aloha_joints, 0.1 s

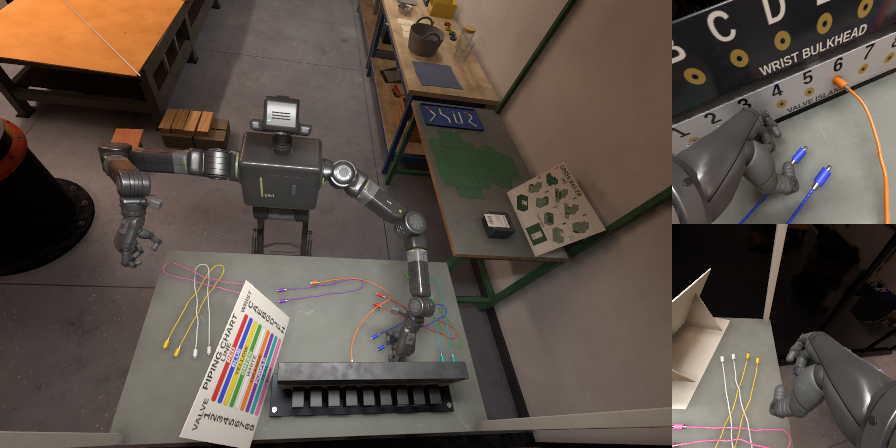R joints 143 93 -111 129 80 -84 73, 369 -365 1169, 17 31 -94, 87 -50 -1, 25, tips 16 19 106, 16 74 108, 6 44 74, -10 40 66, -21 39 60. L joints 58 61 -68 63 106 -41 -9, 562 433 879, -1 -36 -93, -100 2 0, 27, tips 16 -18 106, 16 -76 108, 6 -43 74, -10 -40 66, -21 -39 60. Torso joints 337. Base. Camera 819 49 2057, -56 14 -81, 3 99 15
[1.007, 1.061, -1.179, 1.097, 1.852, -0.719, -0.151, 0.28, 0.016, -0.018, 0.106, 0.016, -0.076, 0.108, 0.006, -0.043, 0.074, -0.010, -0.040, 0.066, -0.021, -0.039, 0.060, 2.488, 1.619, -1.940, 2.260, 1.403, -1.467, 1.282, 0.26, 0.016, 0.019, 0.106, 0.016, 0.074, 0.108, 0.006, 0.044, 0.074, -0.010, 0.040, 0.066, -0.021, 0.039, 0.060, 0.337, 0.000, 0.000, 0.000]

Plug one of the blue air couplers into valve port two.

[0.979, 1.038, -1.194, 1.113, 1.817, -0.667, -0.116, 0.28, 0.016, -0.018, 0.107, 0.016, -0.076, 0.107, 0.006, -0.043, 0.074, -0.010, -0.040, 0.066, -0.021, -0.039, 0.059, 2.488, 1.619, -1.940, 2.260, 1.403, -1.467, 1.282, 0.26, 0.017, 0.019, 0.106, 0.016, 0.074, 0.107, 0.006, 0.044, 0.074, -0.010, 0.040, 0.066, -0.022, 0.039, 0.059, 0.337, 0.000, 0.000, 0.000]
